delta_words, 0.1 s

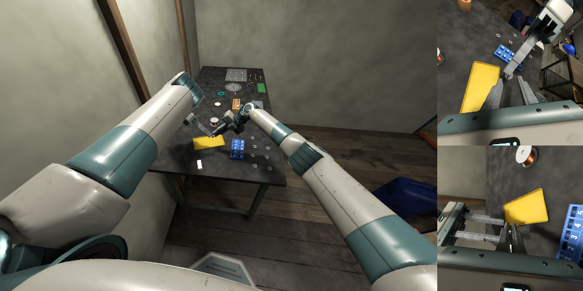R -19 579 631, -69 71 17, 69 71 -16, 7. L -60 571 621, 69 70 -17, 32 -50 -80, 42. Camera 698, 0 73 68, 100 0 0

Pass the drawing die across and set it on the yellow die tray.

R right 0 close 7 L right 16 down 9 tipaway 0
